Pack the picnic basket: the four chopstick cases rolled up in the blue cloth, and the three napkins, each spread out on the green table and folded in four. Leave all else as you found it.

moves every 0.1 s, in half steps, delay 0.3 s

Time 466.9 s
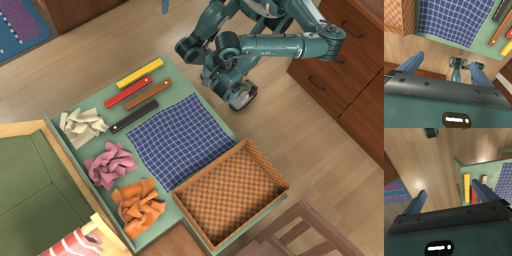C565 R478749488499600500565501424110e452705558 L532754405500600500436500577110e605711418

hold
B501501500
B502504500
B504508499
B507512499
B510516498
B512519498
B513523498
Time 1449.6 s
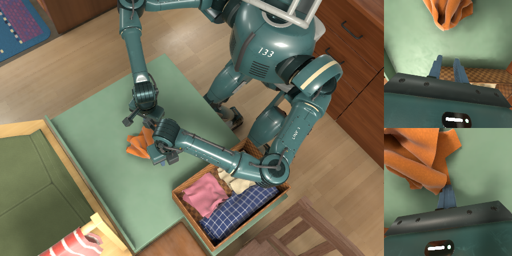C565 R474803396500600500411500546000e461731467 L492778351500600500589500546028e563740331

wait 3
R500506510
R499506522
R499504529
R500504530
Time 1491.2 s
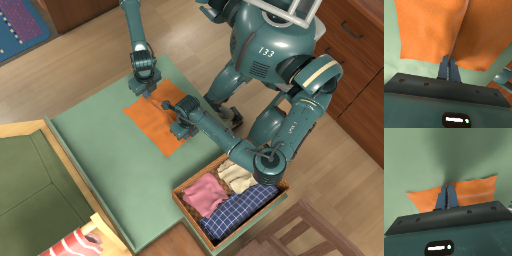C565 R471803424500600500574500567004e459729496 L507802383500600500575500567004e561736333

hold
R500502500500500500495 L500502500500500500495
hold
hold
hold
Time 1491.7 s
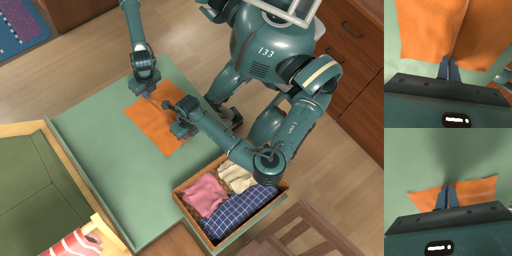C565 R471803424499600500574501567004e459729496 L507802383500600499575501567004e561736333

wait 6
R500498500 L500498500
R500492500 L500492500
R499482502 L498482499
R497474500501500498500 L500474497
R496466499 L498468496501498498500
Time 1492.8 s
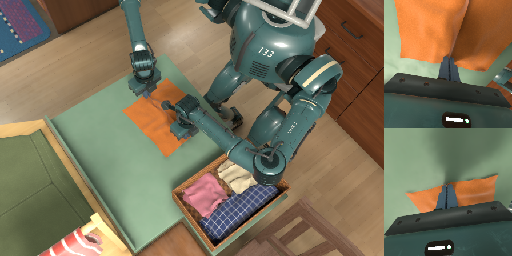C565 R471803424499600500574501567002e459729496 L507802383500600499575501567002e561736333

R495464496 L496464495
R494464495 L494464495
R490462493 L490464493
R486466492 L487466491
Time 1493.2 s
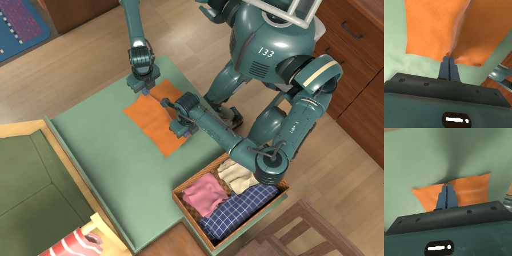C565 R470796424500600500574500567002e459727497 L507796382500600500574500567002e561733332

R484468488 L483468490
R482468487 L482468487
R481470486 L481470486
R478472486 L479472485
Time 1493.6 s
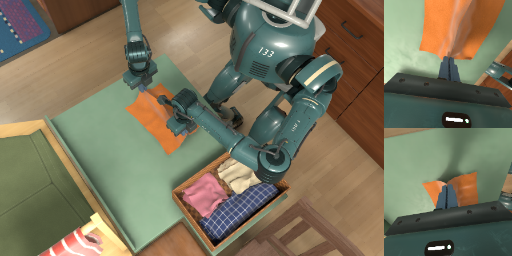C565 R468788423500600500574500567002e459724497 L504788381501600500574500567002e562730333

R477476483 L476476482
R474478481 L474478481e495484506
R474480481 L474480481
R473482483 L473482480
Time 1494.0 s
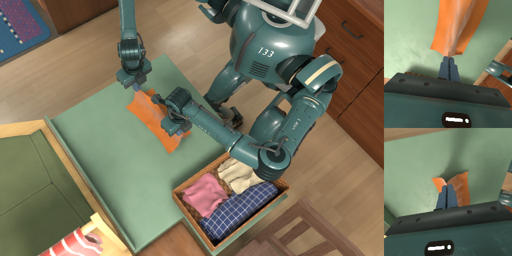C565 R464782419500600500574500567002e460722494 L500782377501600500574500567002e561727334

R471482482 L471482479
R471484479 L470484480
R471486479 L473486480
R471488479 L471488479
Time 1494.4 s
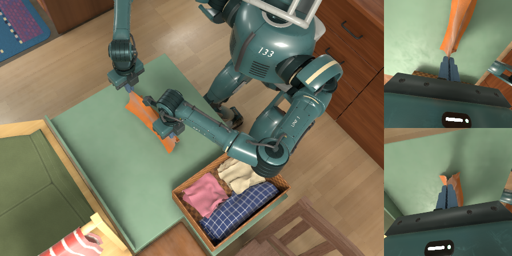C565 R458777415500600500574499567002e460720491 L494777373501600500574499567002e559725335

R471490479 L468488479
R469492478 L469492478499500502500
R468494479 L469494478
R471494482 L473496480
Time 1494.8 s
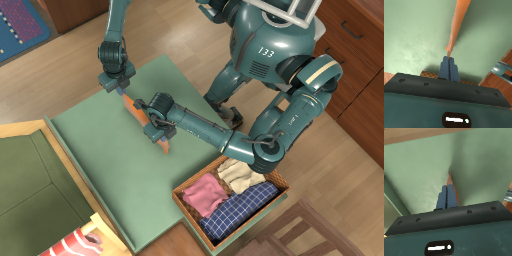C565 R452774411500600500574499567002e460720486 L488774368501600500574499567002e556724338

R476496482 L476496482
R484498488 L484498488
R490500493 L490500493
R495500496
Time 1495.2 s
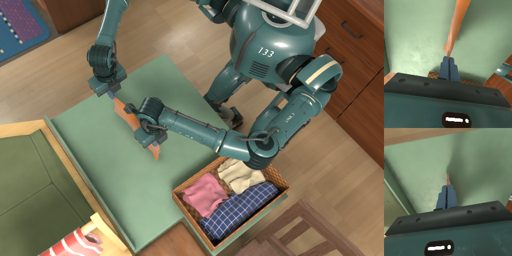C565 R445773406500600500574499567002e460720480 L482773364500600500574500567002e553724340

L498500499
hold
hold
hold
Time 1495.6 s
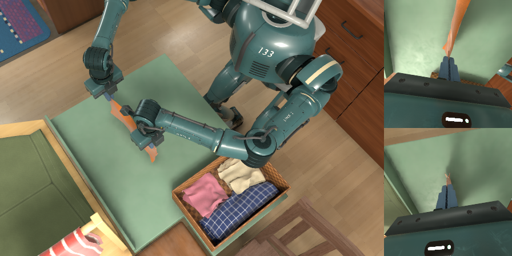C565 R443773405500600500574500567002e461720477 L480773363500600500574500567002e551725342

hold
hold
hold
hold
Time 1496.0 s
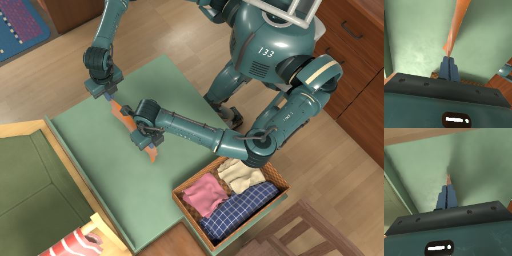C565 R443773405500600500574500567002e461720478 L480773362500600500574500567002e551725342

hold
hold
R502504501499502502500e501494506 L502504501
R503508502498502503500 L502508504498500503500
R508514506495500506500 L507514508495500506500
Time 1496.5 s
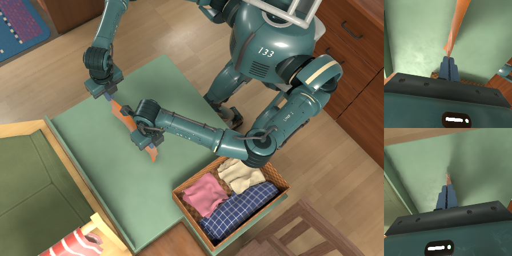C565 R443773405500600500574500567002e461720478 L480773362500600500574500567002e552725342

R513518509493500510500 L513518509493500510500e519496484
R518520513492500511500 L519520511493500512500
R521518515491500513500 L523518517492500514500
R524514518491498513500 L526516519491500513500
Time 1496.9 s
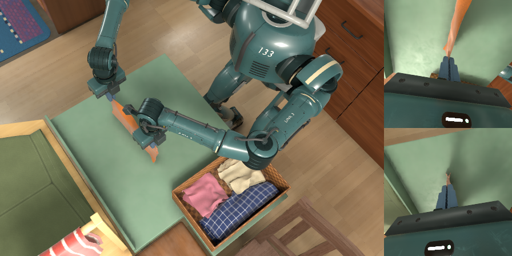C565 R445775405497600498574504567002e460719480 L481775364497600497574504567002e553725341

R527512520489498512500 L527512520491500513500
R527514520491498513500 L527514520492500511500
R527518517492500511500 L526518519492500511500
R525520516492500511500 L524520518492500511500
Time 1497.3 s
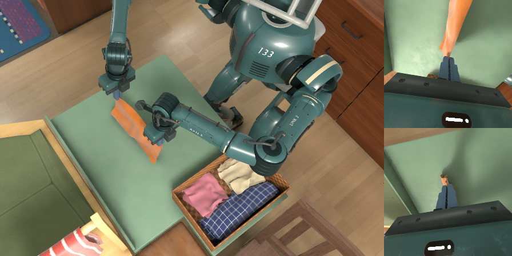C565 R449779409487599490573516567002e460720488 L486779367487599490573516566002e558725336

R524522518492498511500 L524522518492500511500
R523524517493498510500 L523522517493502510500
R523524517494498508500e503502517 L523524517494500508500
R523524517496498509500 L523524517494500508500
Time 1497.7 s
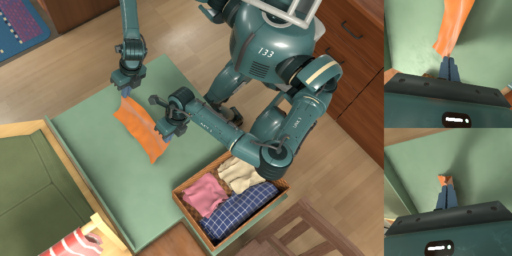C565 R455783413478596483570527565002e460721496 L491782371478596484571527565002e561725334

R523524517495498511500 L524524518493500510500
R523526517494498508500 L523524517494500508500e500498500
R523524517494496508500 L523524517495500506500e495502504
R523526517497496508500 L523526517494500505500
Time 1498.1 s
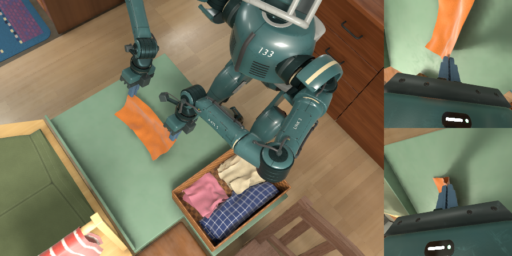C565 R460788417471593479567535565002e460722500 L496788375471593479569535563002e563726333

R523526517498498506500 L523528517496500505500
R523528517498498506500 L523526517496500505500
R523526517499496504500 L523524517
R519524514500496503500 L521524515498500503500
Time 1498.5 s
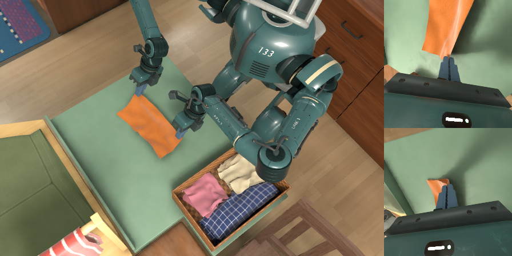C565 R465794420467591475563542565002e460725503 L501793379467591475567542561002e562727333

R516520512 L516522512
R513516509499498502500e501526506 L511516508
R508510506e501524506 L508508506
Re500512507
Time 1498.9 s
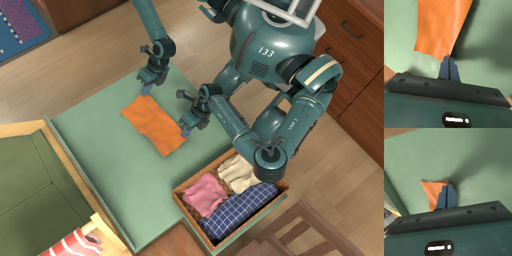C565 R469799424464590473561544566002e460728505 L505799382464589473566545561002e560730333

R500500500
hold
R500500500
hold
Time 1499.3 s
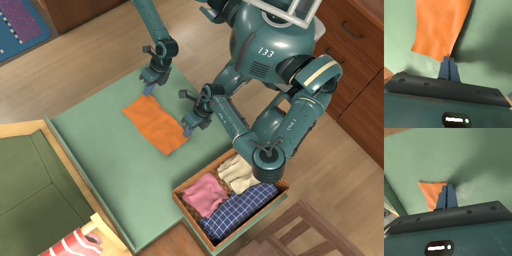C565 R470801425464589473560545566002e460732506 L507800383464589473566545561002e560732334

R500500500500500500510 L500500500499500502510
R500500500502500501505 L500500500499500502505
R500498500502500501507 L500500500500500500507
R500496500 L500498500
R502496501500500500510 L500496500500500500511
hold
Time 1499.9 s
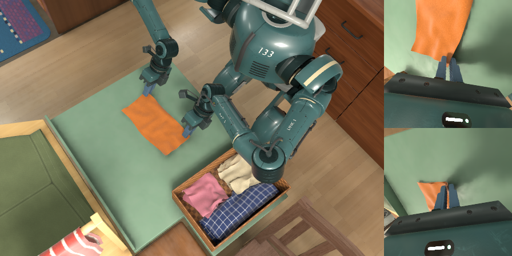C565 R470801425464589473560544567004e460732506 L507800383464589473565545561011e560732334

hold
hold
R500494503501498498500 L503492502
R505484506502498497500 L508484506501498498500
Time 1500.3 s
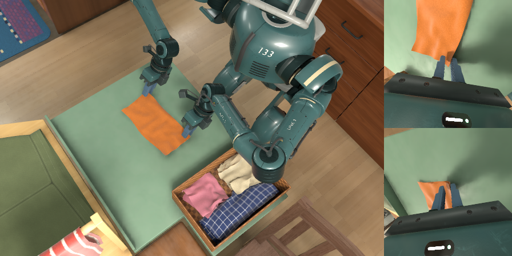C565 R471800425464589473560544567015e460732505 L507800383464589473565545561015e560732334

R511470508506496495500 L513470509504496495500
R512462511510492493505 L516460512508494493506e507474498
R502464511513484489500 L508468509512488494500e507482498
R488470509514476491500 L495482506514480495511e501496498
R480480507510474493500 L484492505516476495500e495506504
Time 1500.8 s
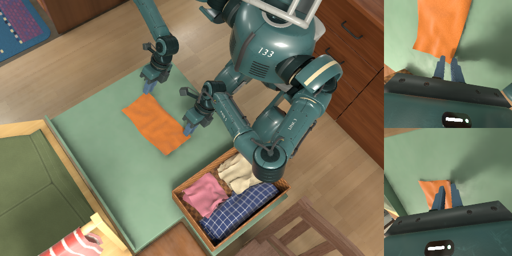C565 R472797426466591475560541569015e460730507 L508796384465590473565543562015e560730334

R476484505506474495500 L479494505515472496503e492502507
R473490503505474496500 L478496506514470498500e488506509
R473492503505474496500 L475496507513470499503
R472492504504474498500 L474496505510470500500
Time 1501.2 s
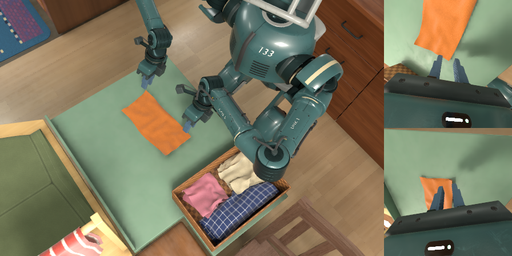C565 R470790428476595479550531581020e462726511 L508791386472594479558534574028e561728334

R470494503501474498500 L474498508510470500500
R472496502501474498500 L474500508511470498500
R473496500501474498500 L475500507511470498505
R473496500501472498500 L475498507510470500500
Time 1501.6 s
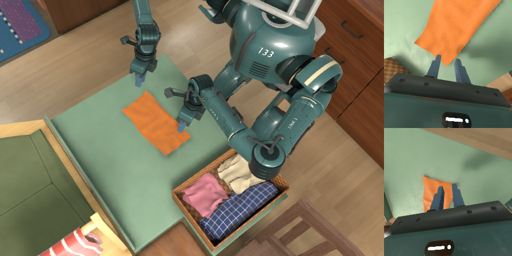C565 R465788429483596478534526590020e463727515 L503790387477596482539526588034e558729336

R474498498502472497500 L477500508510470500500
R475498497502474497500 L478502506511470498500
R475498497503474500500e498496493 L478500506510470497506
R475498497503472500500e498494493 L477500508510468497500
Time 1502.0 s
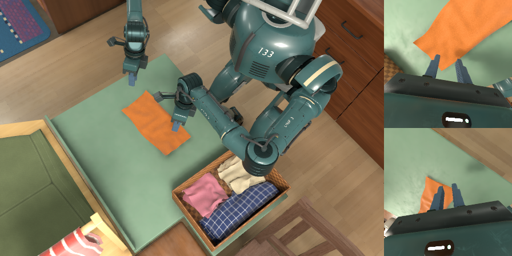C565 R458787429489596476515525596020e464728517 L497790389482597486518518597039e554731338

R475498497502472497500 L480502507510468497503
R476498495501472496500 L480506507508470496500
R476498495500472497500 L480506507508470496503
R476498495501472498500 L478506509508468496500
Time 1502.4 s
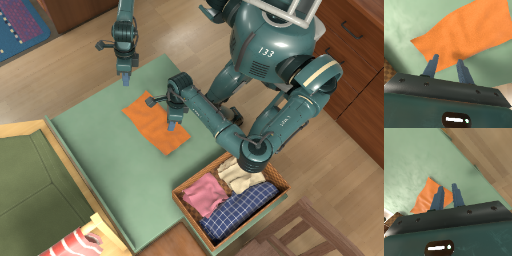C565 R453786428495597477496523597020e463727516 L493790390486598489495510599045e551733341

R475498494501472498500 L480506507508468496503e487502515
R476498492500470497500 L480508507506470495500
R476500492500470497500 L480508507506470495503
R474500491500472497500 L481508509506468495500
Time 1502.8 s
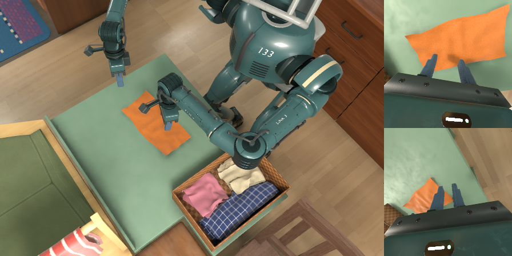C565 R448786427503597477476523594020e462728513 L488791392491599493472504596051e547735344

R477498491498474499500 L481510509505470496500
R479498492497474498500 L481510509505472496500
R480500493497478498500 L485508507504476495505
R488500493498484499500 L490506503502484497500
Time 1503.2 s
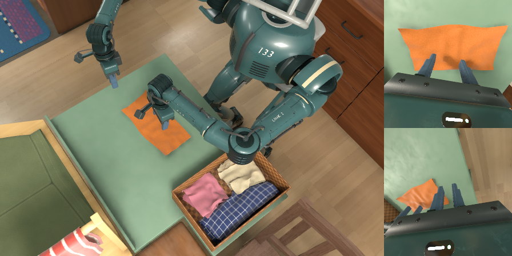C565 R442786425510597478456524587020e461729508 L484793393497600497450501587057e544736348

R494500495500492500500 L493504502501490498500
R497500498500496500500
L499500502500498500500
L500500500
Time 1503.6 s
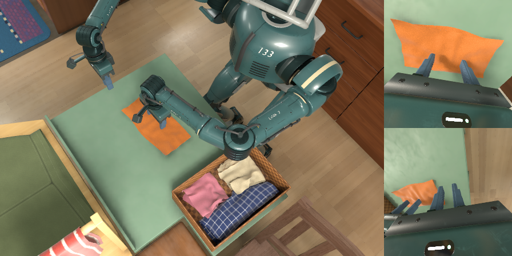C565 R439786423515597479443526578020e460730504 L481795395500600499436500577062e541738351

hold
hold
L500504500
L500506500
L500512500
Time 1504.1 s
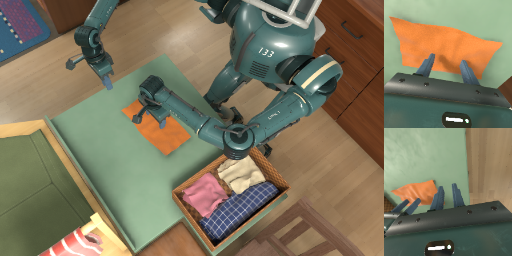C565 R438786423516597479442526577020e460730504 L480795395500600500434500575062e541739352

L500516500500498500500
L500518500
L500516500
L500512500
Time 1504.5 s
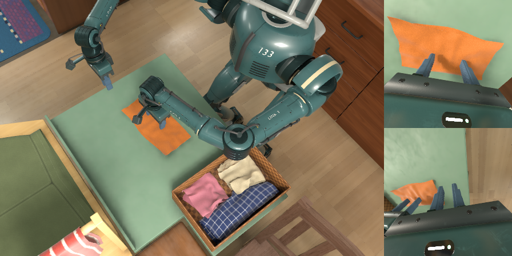C565 R438786423516597479442526577020e460730504 L480796395500600500434500575062e541739352

L500508500
L500504500
hold
hold
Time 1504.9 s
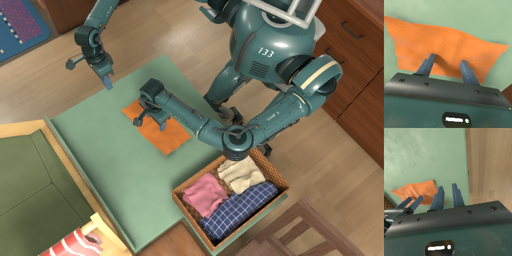C565 R438786423516597479442526577020e460730504 L480800395500600500433500575062e541741352

L500502500
L500508500
L500514500
L500516500
L502516501
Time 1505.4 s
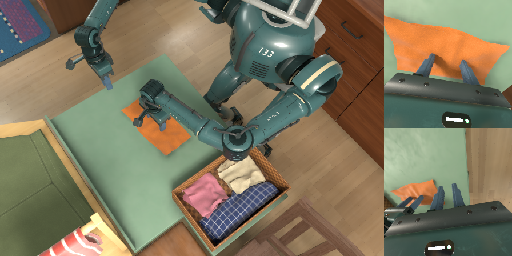C565 R438786423516597479442526577020e460730504 L480801395500600500434500575062e541742352

L502518501
hold
L502514501
L502512501
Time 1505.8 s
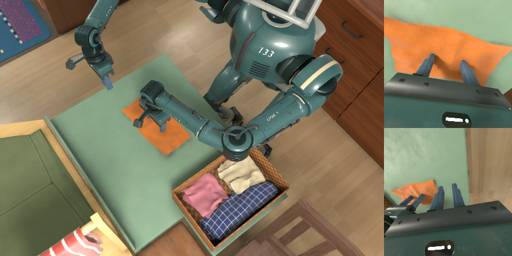C565 R438785423515597479442526577020e460730504 L480802395500600499433500575062e541743352

hold
hold
hold
L502510501500500500496
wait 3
L500510500501500498496
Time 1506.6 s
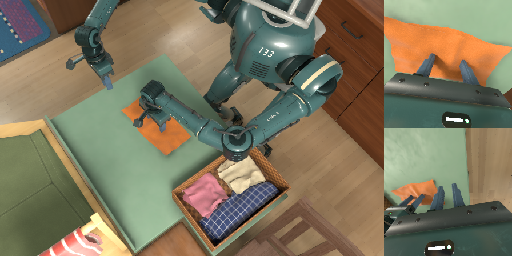C565 R438785423515597479442526577020e460730504 L480802395500600499433500575058e541743352

hold
L501510498501500498497
hold
L501512498500498500497
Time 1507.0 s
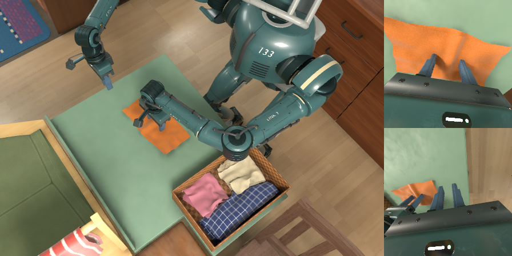C565 R438785423515597479442526577020e460730504 L480802395500600499433500575054e541743352

hold
L503510500
hold
L500510500501500498497
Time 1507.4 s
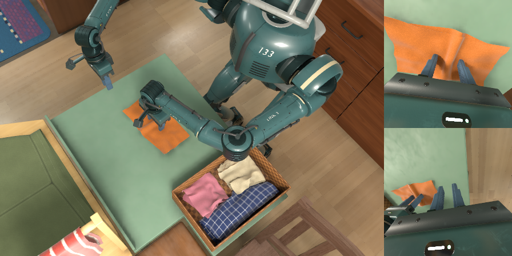C565 R438785423515597479442526577020e460730504 L480802395500600499433500574049e541743352

L500510500501500498497
L500510500500500500497
hold
L503512500500500500497
hold
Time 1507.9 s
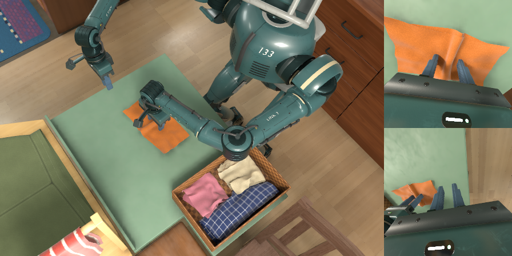C565 R438785423515597479442526577020e460730504 L480802395500600500433500574046e541743352

L501510498
hold
L503510500501500498496
hold
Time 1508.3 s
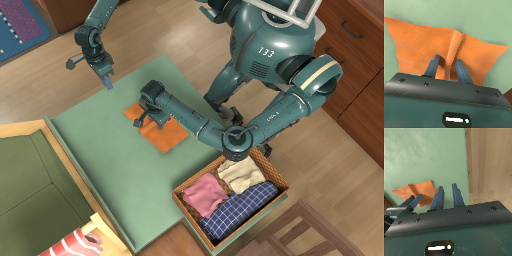C565 R438785423515597479442526577020e460730504 L480802395500600499433500574041e541743352

hold
L500512500
L500512500500500500496
hold
L503510500
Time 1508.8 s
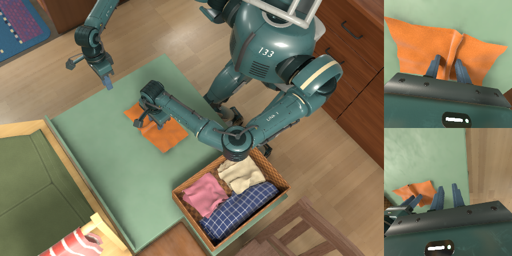C565 R438785423515597479442526577020e460730504 L480802395500600500433500574037e541743352

hold
L501510498501500498496
hold
L500512500500500500497
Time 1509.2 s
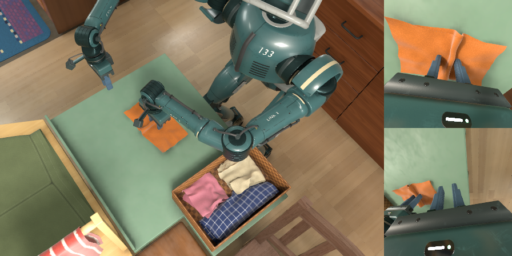C565 R438785423515597479442526577020e460730504 L480802395500600499433500574033e541743352

hold
L502510501500500500497
hold
hold
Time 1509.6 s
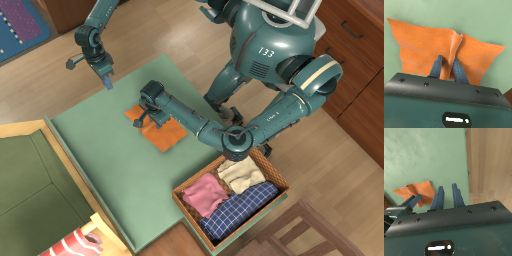C565 R438785423515597479442526577020e460730504 L480802395500600499433500574027e541743352

hold
L501512498501500498496
hold
hold
L500510500
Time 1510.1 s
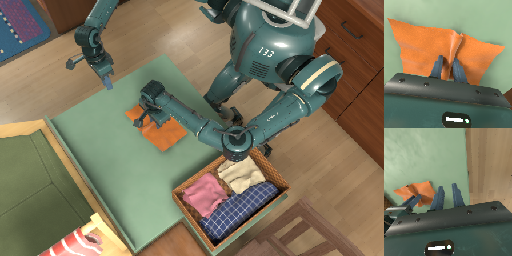C565 R438785423515597479442526577020e460730504 L480802395499600499433500574021e541743352

L500510500500500500496
hold
L501510498500500500497
hold
L501510498501500498497
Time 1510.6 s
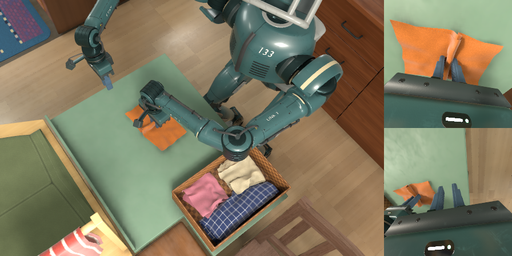C565 R438785423515597479442526577020e460730504 L480802395500600500433500574017e541743352

hold
hold
hold
L500512500500500500496
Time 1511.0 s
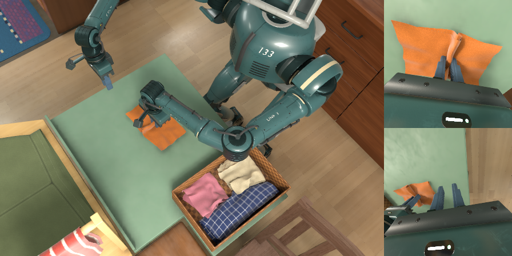C565 R438785423515597479442526577020e460730504 L480802395500600500433500574013e541743352

hold
hold
L501510498
L501510498500500500496
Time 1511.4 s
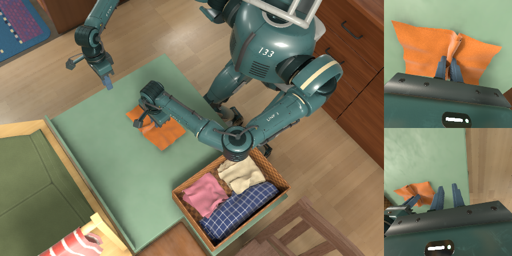C565 R438785423515597479442526577020e460730504 L480802395500600500433500574011e541743352

hold
hold
hold
hold
hold
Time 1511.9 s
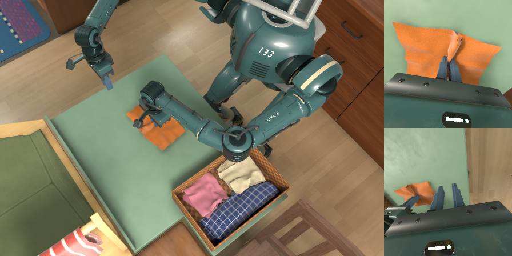C565 R438785423515597479442526577020e460730504 L480802395499600500433500574006e541743352

L500512500
hold
hold
L500510500
hold
hold
hold
hold
hold
L500512500
hold
hold
L500510500
hold
hold
hold
hold
hold
L500512500
hold
hold
L500510500
hold
hold
hold
hold
hold
L500512500
hold
L500510500
hold
hold
hold
hold
L500512500
hold
L500510500
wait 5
L500512500
hold
L500510500
hold
hold
hold
hold
L500512500
hold
hold
L500510500
L500508500
L500504500
L500500500
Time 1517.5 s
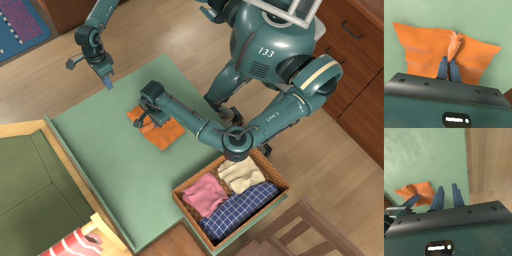C565 R438785423515597479442526577020e460730504 L480802395500600500433500574006e541743352

L500494500
L500488500501500498495
L500486500
L500486500
L500488500
L501490498
